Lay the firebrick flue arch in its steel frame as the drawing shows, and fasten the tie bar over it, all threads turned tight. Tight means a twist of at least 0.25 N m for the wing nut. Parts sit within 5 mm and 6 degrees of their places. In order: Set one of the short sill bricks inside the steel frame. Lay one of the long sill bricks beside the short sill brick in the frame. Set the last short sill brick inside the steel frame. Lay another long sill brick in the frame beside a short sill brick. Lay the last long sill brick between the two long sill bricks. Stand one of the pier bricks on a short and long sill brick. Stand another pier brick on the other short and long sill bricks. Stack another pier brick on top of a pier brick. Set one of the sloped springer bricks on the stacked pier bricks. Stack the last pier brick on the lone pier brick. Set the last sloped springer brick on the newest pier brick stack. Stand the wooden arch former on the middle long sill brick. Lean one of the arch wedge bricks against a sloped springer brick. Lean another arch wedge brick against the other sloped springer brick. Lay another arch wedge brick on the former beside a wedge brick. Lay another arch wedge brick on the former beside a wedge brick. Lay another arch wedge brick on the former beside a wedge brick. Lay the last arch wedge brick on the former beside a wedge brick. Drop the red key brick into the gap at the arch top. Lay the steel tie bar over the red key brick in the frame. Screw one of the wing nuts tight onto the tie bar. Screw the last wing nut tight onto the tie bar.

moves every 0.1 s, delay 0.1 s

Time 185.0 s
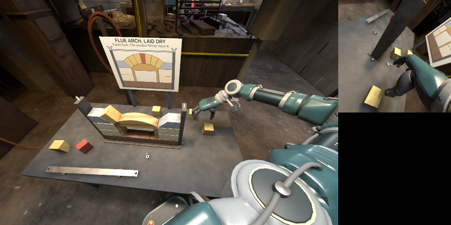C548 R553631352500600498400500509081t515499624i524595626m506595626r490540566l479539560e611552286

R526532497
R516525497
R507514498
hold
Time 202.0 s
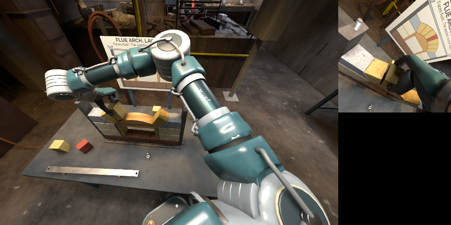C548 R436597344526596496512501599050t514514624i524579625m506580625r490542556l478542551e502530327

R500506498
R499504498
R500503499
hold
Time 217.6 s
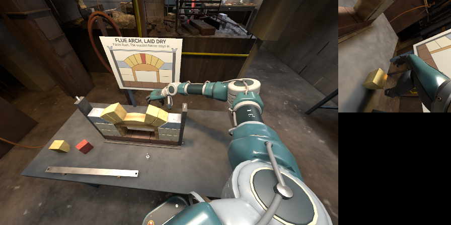C548 R477640393489594534401485507081t515499624i524595626m507595625r490540566l479539559e566566329

Re497508500
hold
hold
hold
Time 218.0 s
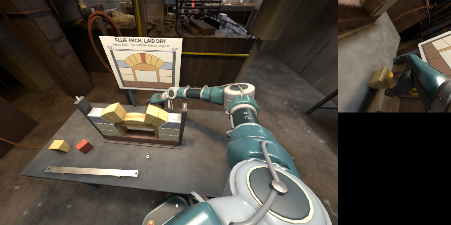C548 R477645393488593534401485506081t515499624i524595626m507595625r490540566l479539559e564569329

hold
R499508498t500505500i499497500m500496500
R499516498500500501500t500506500i499496500m500495500
R499520498t500506500i500496500m500495500
R500518498t500506500i500496500m500495500
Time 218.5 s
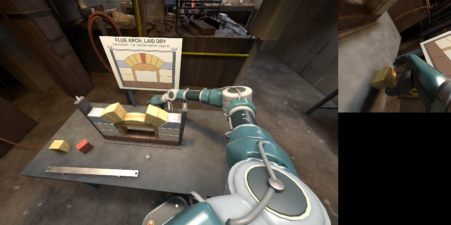C548 R477651393487593534401484506071t515504624i523591626m506590625r490540566l479539559e563574328

R499513498t500506500i500496500m500495500
R499509498t500506500i500496500m500495500
R499505498t500505500i500496500m500495500
R500503498t500505500i500495500m500495500
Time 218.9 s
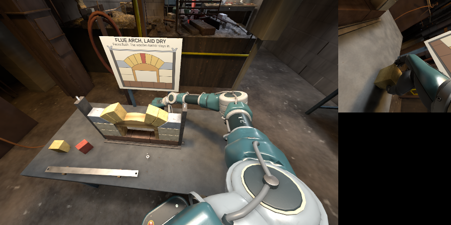C548 R477656392487593534401484506061t515510624i524587625m506585625r490540566l479539559e562577328

Rt500499500i500495500m500495500
R499500499i500495500m500495500
Ri500495500m500500499
Ri500495500m500501500
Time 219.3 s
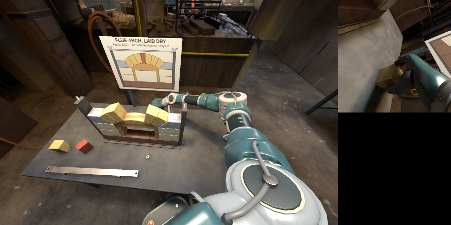C548 R476656392487593534401484506056t515509624i524581626m506580626r490540566l479539559e562578328

Rt500501500i500500499m500499500
Rt501516499i499493499m500492499r500500499l500500499
Rt502531495i499486498m499485496r500500497l500500497
Rt503541490i498479497m499480494
Rr500500497l501500497
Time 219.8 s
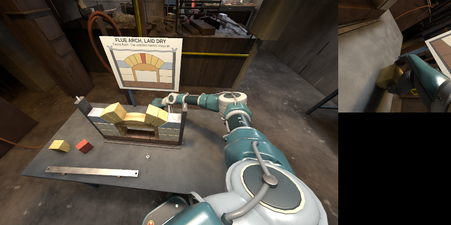C548 R477656392487593534401484506052t515512624i524579625m506579625r490540564l479540558e562578328

Rt503541489i498478496m500479494r500500497l501501498
R499494498l501501498
R499485498r500500497l500500498e502487503
R499471499e505478504
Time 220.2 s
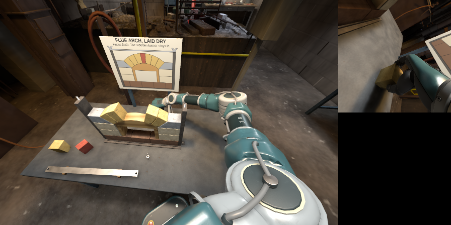C548 R477656392487593534401485506051t515512625i523578625m507578625r490540561l479540555e562577328

R499458498t504542488i499480496r500501497l500500498
R499448496500502500500
R499440495499506500500
R498438494499510500500r500501498l500501499
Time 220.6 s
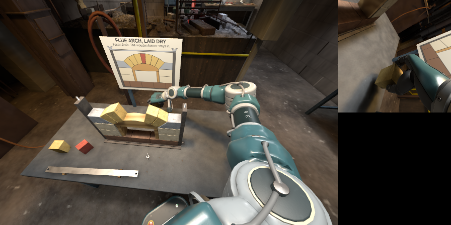C548 R477641392488593534401484507051t515512625i524577625m507578625r490541558l479540553e566566329

R497442492498513500500
R496445490497516500500
R496442487497520500500r499501499l500501499e507476495
R494439484498523501500e506481495
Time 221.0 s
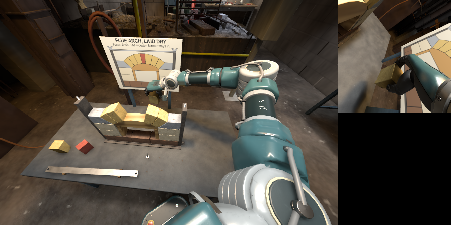C548 R476616390495594534404485526051t515512625i524577625m507578625r490542556l478541552e569547328

R492441479498526502500e498480498
R489445473497529502500
R486452467497531502500
R484460461497532503500
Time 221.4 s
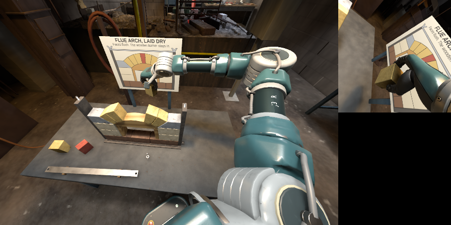C548 R474592382505595532421485560051t515512625i524577625m507578625r490543556l478542551e569538327

R483474456497534503500e463476507
R484487451497534503500e455477507
R487501446497533503500e453481506
R493511445498531503500e454485504
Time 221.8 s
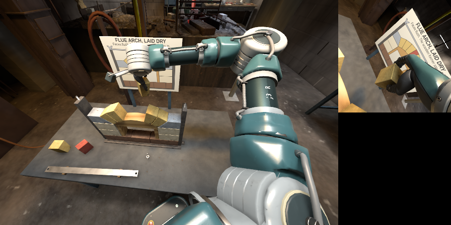C548 R468579362515596523465483592051t515512625i524577625m507578625r490543556l478542551e550526331

R498517449499526502500e458493503
R500519457499521501500e464494501
R500520469499515501500e470492498
R499518481499511500500e477492497
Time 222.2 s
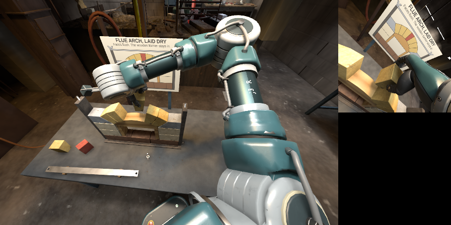C548 R467585345518597518497482598051t515512625i524577625m507578625r490543556l478542551e538524331

R499511490e487496498
Re495499499
hold
hold
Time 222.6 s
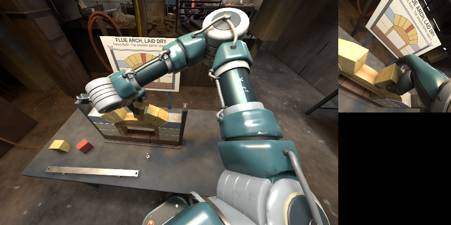C548 R467590340519597516507482598051t515512625i524577625m507578625r490543556l478542551e532521330

hold
hold
R501501499499501501500
R502503499499502502500t505542488m498481495r500501500
R503505499498502502500
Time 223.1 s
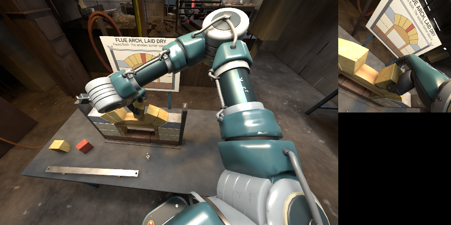C548 R467590340519597515507483598051t515512625i524577625m507578625r490543556l478542551e532521330

R502505499498502502500
R502505500499502502500
R502505499499502501500
R502506498
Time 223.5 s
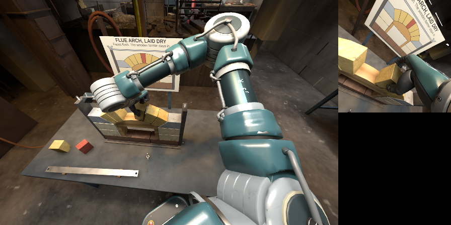C548 R468592341516598513511486598051t516512625i524578626m506578625r490543556l478542551e534523331

R501507499
R500506499
R500504499
R500501498
